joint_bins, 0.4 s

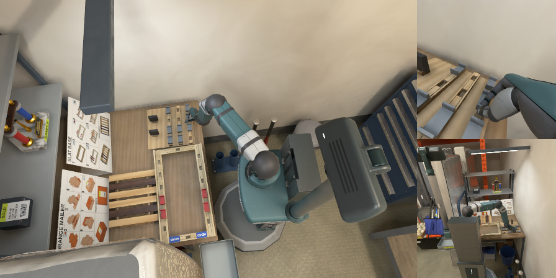R joints 59 86 79 -26 38, 399 -510 45, 40 4 -91, 2 -100 -3, 0, tips 15 38 124, 16 54 125, 7 44 68. Torso joints 895. Base. Camera 265 345 1640, 1 -41 -91, -100 5 -3

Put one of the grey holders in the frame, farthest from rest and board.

127 111 149 125 129 0 128 126 129 129 129 129 128 128 127 128 128 128 128
